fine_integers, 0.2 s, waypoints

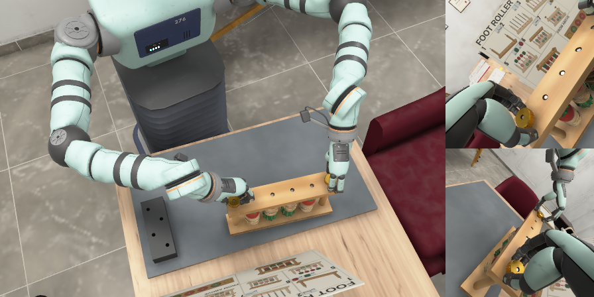R 622 -49 168, 0 0 -100, 23 97 0, 20, tips 14 23 104, 18 54 105, 3 56 105. L 678 177 166, -1 0 -100, -91 42 1, 31, tips 13 -18 105, 18 -62 106, 3 -61 106. Camera 990 -202 1077, -47 18 -86, 43 90 -5
62231,-4899,16771,3707,31192,78,1971,1398,2255,10426,1827,5396,10468,300,5575,10505,67827,17680,16613,16930,-26411,-58,3134,1275,-1756,10479,1765,-6153,10591,317,-6148,10577

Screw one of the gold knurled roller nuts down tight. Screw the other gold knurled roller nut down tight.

62236,-4840,16826,3704,31187,90,471,1494,4864,9393,1724,4065,9977,371,4660,10125,67874,17648,16695,22149,-22270,-59,973,1286,-2344,10478,1765,-5376,10591,317,-5526,10577
